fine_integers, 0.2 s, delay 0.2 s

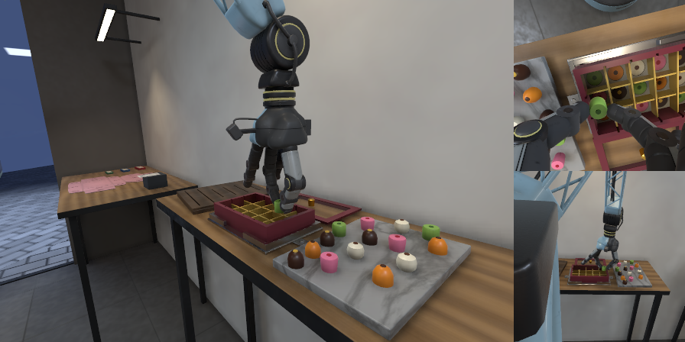R 583 -357 85, 2 6 -100, 38 92 6, 21, tips 0 -25 175, 30 116 165, 0 19 178, -30 111 168. Camera 221 -690 232, 66 73 -18, 73 -68 -6
58320,-35733,8481,6080,30713,964,2071,0,-2470,17538,3034,11567,16476,0,1931,17779,-3034,11133,16793

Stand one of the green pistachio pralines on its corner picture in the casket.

62123,-26305,8533,11730,28914,972,576,0,-2157,17461,3034,11589,16487,0,1541,17659,-3034,11543,16424
